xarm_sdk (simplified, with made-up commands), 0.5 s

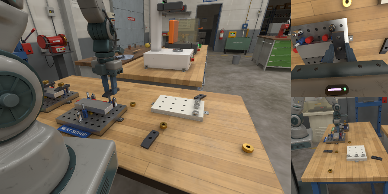R 429 -23 120, 0 -1 -100, -31 -95 1, 27. Base. Camera -71 -238 342, 89 13 -44, 13 -99 -3
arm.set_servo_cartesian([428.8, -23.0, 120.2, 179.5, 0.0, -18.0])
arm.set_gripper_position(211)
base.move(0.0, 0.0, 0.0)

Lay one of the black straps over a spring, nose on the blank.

arm.set_servo_cartesian([443.6, -8.1, 111.8, 179.9, -0.5, -14.9])
arm.set_gripper_position(0)
base.move(0.1, 0.0, 0.0)
